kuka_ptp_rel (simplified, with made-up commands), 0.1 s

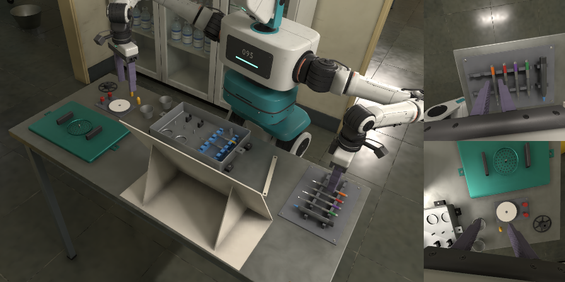R joints 131 51 -120 97 -65 91 -134, 456 -294 986, 0 0 -100, -12 -99 0, 70. L joints 95 110 -83 129 -84 100 -59, 247 460 891, 0 0 -100, 98 19 0, 20. Torso joints 277. Base. Camera 1078 686 1714, -56 -50 -66, -70 72 5

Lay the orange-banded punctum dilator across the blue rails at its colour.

L: PTP_REL {A1 -0.38, A2 -0.08, A3 -0.48, A4 0.08, A5 -0.41, A6 -0.64, A7 0.10}
L: GRIP(0.4)
